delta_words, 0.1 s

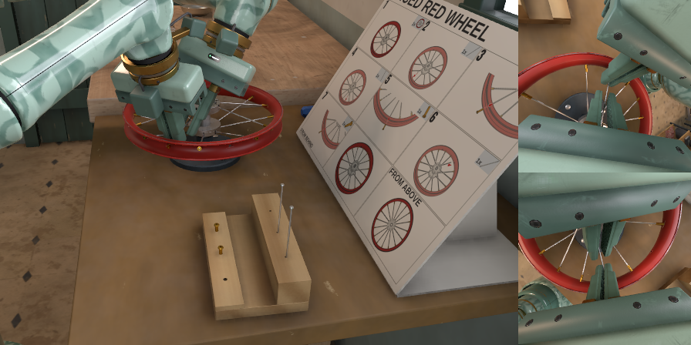R -110 331 669, 12 94 32, 94 0 -35, 3. L -96 328 703, -41 86 -30, -90 -34 26, 10. Base. Camera 406, 2 50 87, 100 -3 0

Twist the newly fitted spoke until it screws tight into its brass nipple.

R near 1 close 3 L up 2 near 1 tipaway 8 ccw 4 tipleft 19 close 10 B500500500
